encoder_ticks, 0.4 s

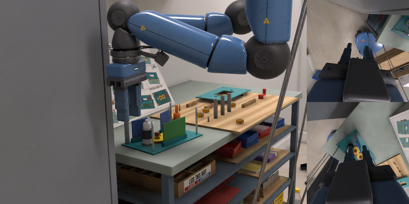R joints -31 26 68 0 -93 -22, 522 55 133, 1 1 -100, 80 -60 0, 28. L joints 14 -7 119 0 -112 -14, 371 290 173, 0 0 -100, 0 -100 0, 39. Torso joints 833. Base. Camera -204 1116 451, 51 -83 -24, -86 -51 -4
1692,2349,2822,2051,984,1800,28,2209,1967,3403,2047,773,1886,39,833,0,0,2048

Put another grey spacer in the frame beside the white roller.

1782,2202,3039,2052,911,1667,28,2210,1966,3403,2047,774,1886,39,833,0,0,2048
